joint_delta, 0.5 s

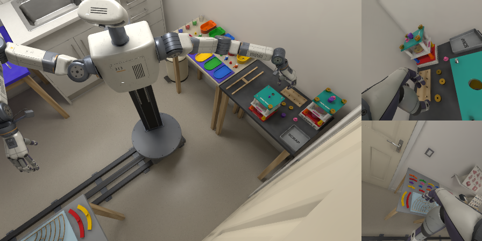R joints 41 123 -41 119 109 -46 8, 390 -487 405, 0 0 -100, 100 0 0, 96, tips 15 -12 123, 21 106 124, 4 106 125, -13 107 122, -28 104 102. L joints -25 59 49 55 61 -52 -7, 268 860 125, 0 -1 -100, -67 -75 1, 39, tips 15 -20 124, 24 -74 126, 6 -74 125, -10 -40 66, -22 -39 60. Torso joints 790. Base. Camera 891 60 1276, -46 9 -88, 30 95 -6

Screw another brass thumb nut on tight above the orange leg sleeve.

L592468397420439587558500t500500500i500500500m500500500r500500500l500500500 B500500500
